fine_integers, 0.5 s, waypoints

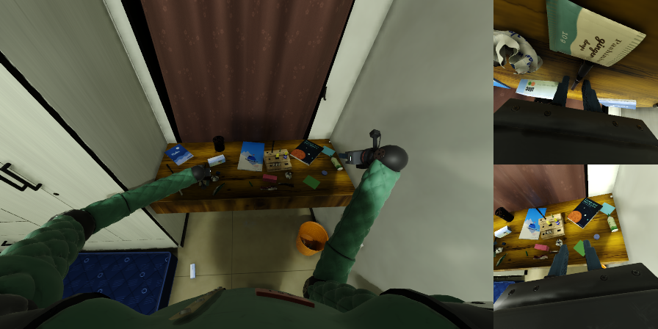R 666 -435 359, 73 10 -68, 14 -99 0, 29. L 858 267 16, 67 3 -74, -5 100 0, 25. Base. Camera 139 0 912, 65 -1 -76, -1 -100 0
66601,-43452,35883,-28176,-1910,-12389,2941,85796,26680,1560,-576,24012,203,2528,0,0,0

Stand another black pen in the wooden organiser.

66600,-43420,35909,-28166,-1905,-12389,2941,85794,26750,1281,-582,24037,186,31,3,-2,2
